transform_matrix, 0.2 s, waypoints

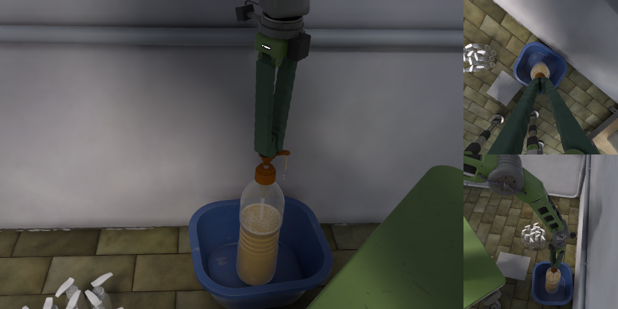R 574 -272 386, 0 0 -100, 0 -100 0, 0. Camera 185 294 892, 51 -60 -62, -75 -67 3
matrix: 1.000 0.004 0.000 0.574 0.004 -1.000 -0.002 -0.272 0.000 0.002 -1.000 0.386; gripper: 0.000

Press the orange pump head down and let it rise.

matrix: 1.000 0.004 0.002 0.574 0.004 -1.000 -0.003 -0.271 0.002 0.003 -1.000 0.376
